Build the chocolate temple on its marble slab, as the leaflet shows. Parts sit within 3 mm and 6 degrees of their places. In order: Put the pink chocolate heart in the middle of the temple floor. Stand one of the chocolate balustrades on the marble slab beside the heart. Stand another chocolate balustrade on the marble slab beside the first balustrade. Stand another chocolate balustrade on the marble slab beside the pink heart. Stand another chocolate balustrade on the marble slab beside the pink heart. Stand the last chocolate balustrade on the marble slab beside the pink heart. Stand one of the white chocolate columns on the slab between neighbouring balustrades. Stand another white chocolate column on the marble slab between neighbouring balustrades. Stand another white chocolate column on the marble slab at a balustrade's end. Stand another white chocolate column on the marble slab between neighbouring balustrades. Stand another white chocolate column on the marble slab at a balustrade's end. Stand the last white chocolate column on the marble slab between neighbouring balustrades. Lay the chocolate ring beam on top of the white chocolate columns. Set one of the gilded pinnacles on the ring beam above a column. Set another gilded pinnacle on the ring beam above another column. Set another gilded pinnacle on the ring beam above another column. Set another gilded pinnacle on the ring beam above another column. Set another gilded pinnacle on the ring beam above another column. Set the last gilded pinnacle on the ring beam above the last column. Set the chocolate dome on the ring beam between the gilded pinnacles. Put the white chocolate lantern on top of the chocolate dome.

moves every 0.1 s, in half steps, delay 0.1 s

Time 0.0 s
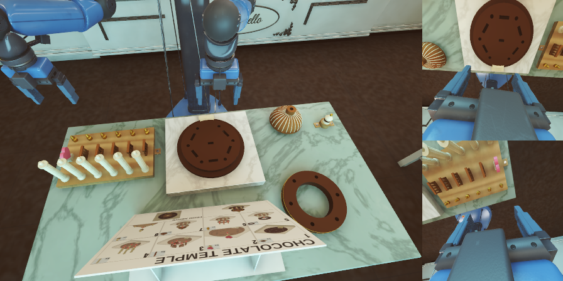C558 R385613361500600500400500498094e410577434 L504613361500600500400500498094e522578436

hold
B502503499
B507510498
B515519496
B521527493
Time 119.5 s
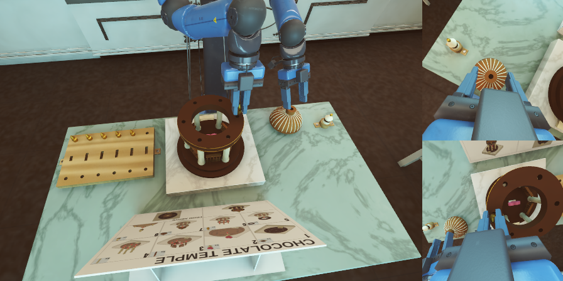C558 R518608348504597474401500487015e472580423 L575636380525585453411500454063e562576487

R499512498
R499516498
R500518500
R500516500
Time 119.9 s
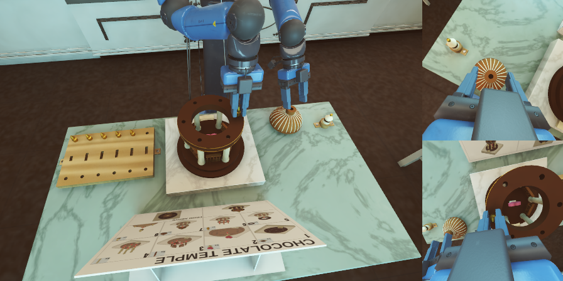C558 R518612347503597474401500487015e472580424 L575636380525585453411500454063e562576487

R500512500
R500506500
hold
hold
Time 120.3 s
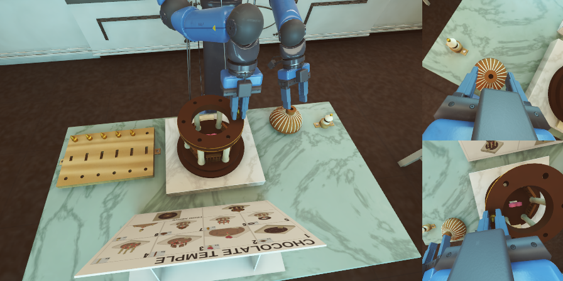C558 R518613347504597474401500487015e471580424 L575636380525585453411500454063e562576487

R500500500500500500521
hold
hold
hold
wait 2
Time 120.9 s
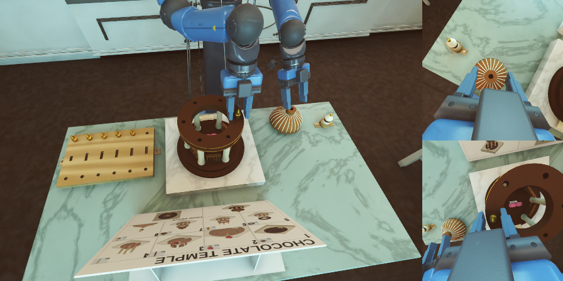C558 R518613347504597474401500487036e471580424 L575636380525585453411500454063e562576487

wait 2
R501484502
R498468501
R487452506
R470446511
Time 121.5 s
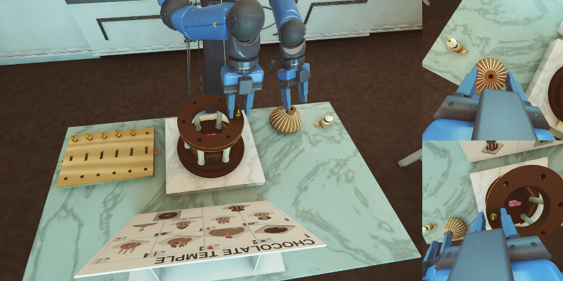C558 R518609348504597474401500487036e472580423 L575636380525585453411500454063e562576487

R441462523
R413486533
R398506537
R396518537
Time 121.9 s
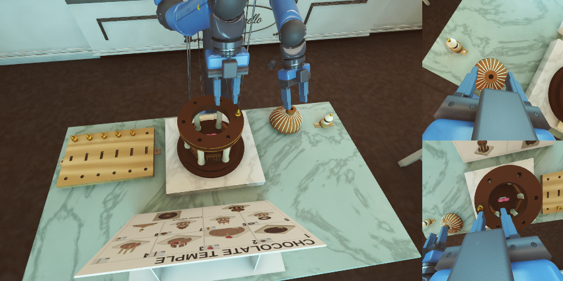C558 R503602353504597474401500487036e464583431 L575636380524585453411500454063e562576487

R396522534
R396524531
R395526527
R393526521
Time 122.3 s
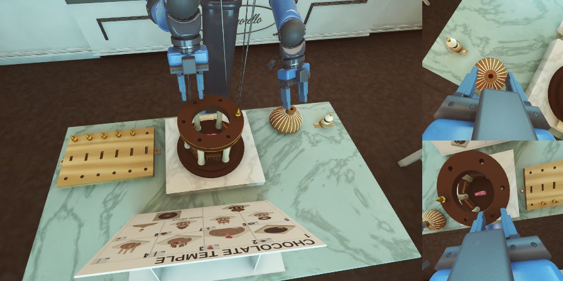C558 R477608361504597474401501487036e455586445 L575636380524585453411500454063e562576487

R392524514
R393524508
R392526501
R392532495
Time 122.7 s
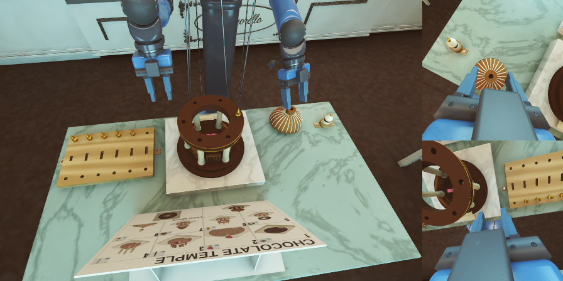C558 R456612363504597474401501486036e453586452 L575636380524585452411500454063e562576487

R398546493
R407558494
R422574494
R437588495
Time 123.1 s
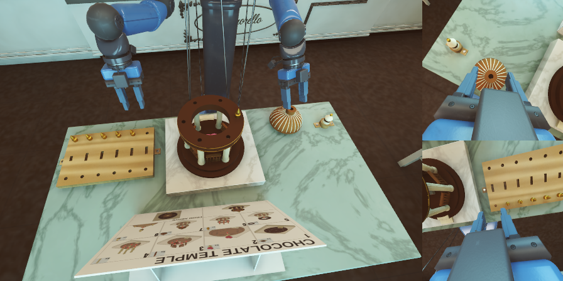C558 R433626361504597475401501487036e454586451 L575636380524585453411500454063e562576487

R453600497
R469604497
R485596497
R493582498
